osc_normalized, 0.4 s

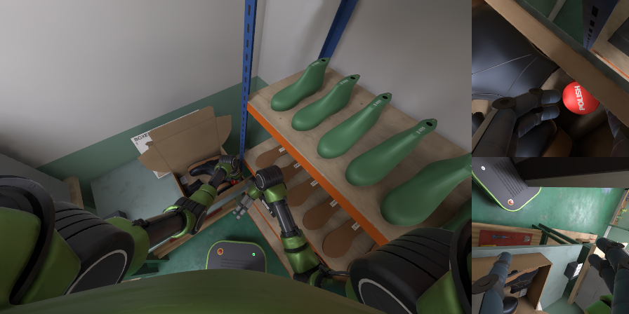R 308 -8 1062, -44 48 -76, -72 32 62, 110, tips 0 -64 151, 12 69 147, -12 59 147. L 536 80 844, 18 30 -93, -31 -88 -35, 60, tips 0 81 142, 12 4 135, -12 5 137. Base. Camera 101 5 1816, 52 4 -85, 7 -100 0

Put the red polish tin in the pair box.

[0.000, 0.000, 0.000, 0.000, 0.000, 0.000, -0.76, 0.000, 0.000, 0.000, 0.000, 0.000, 0.000, 0.000, 0.000, 0.000, 0.000, 0.000, 0.000, 0.000, 0.000, 0.000, 0.05, 0.000, -0.002, 0.007, 0.000, 0.015, 0.000, 0.000, 0.000, 0.000, 0.000, 0.000, 0.000]
